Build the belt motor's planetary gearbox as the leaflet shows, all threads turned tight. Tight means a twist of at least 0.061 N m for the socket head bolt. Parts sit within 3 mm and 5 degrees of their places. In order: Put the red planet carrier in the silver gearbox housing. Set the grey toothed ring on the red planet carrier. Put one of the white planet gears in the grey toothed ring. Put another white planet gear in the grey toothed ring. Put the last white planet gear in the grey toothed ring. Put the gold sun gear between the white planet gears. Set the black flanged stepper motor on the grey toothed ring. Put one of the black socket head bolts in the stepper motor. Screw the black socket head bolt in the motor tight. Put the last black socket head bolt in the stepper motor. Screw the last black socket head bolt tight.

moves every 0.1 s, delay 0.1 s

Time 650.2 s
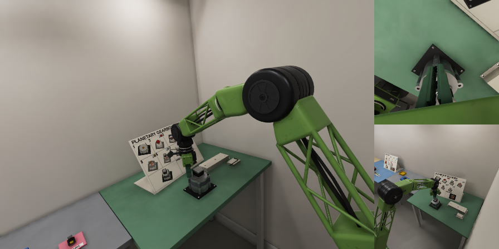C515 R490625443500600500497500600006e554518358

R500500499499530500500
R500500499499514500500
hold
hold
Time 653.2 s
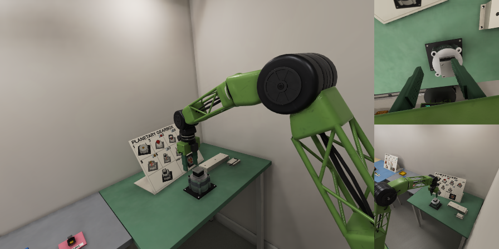C515 R494608441495600506569499572060e562511349

R523476491509511509500
R520479493508510507500
R515485494506507505500
R510490496504505503500
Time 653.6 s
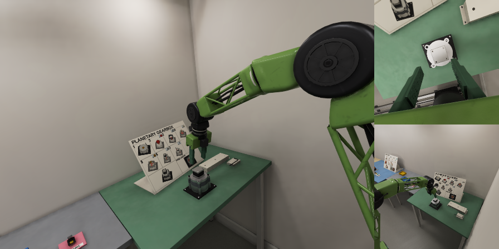C515 R504598438485597521581500559060e577502332

R505495498
hold
R500501501500500500500
hold
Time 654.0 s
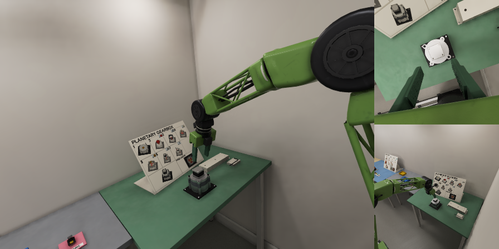C515 R506596437484596524583500557060e578501331

R500500500
hold
hold
hold
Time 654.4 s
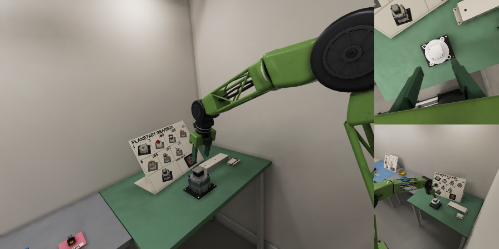C515 R506596437484596524583500556060e578501330

hold
hold
hold
hold
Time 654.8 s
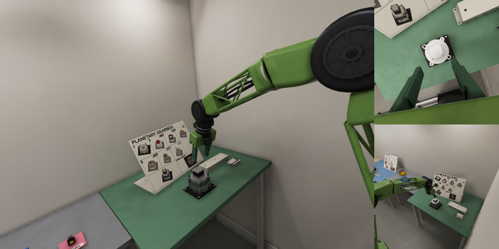C515 R506596437484596524583500556060e578501330

done
